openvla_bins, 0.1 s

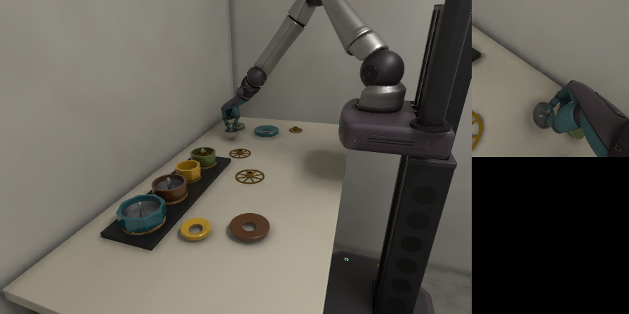R -19 -131 1287, 5 90 43, -90 -14 41, 0, tips 15 36 124, 16 58 125, 6 44 67, -10 40 59, -21 40 53. Base. Camera 490, -5 -90 -42

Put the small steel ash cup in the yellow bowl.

128 128 128 128 128 128 0 128 128 128 128 128 128 128 128 128 128 128 128 128 128 128 128 128 128
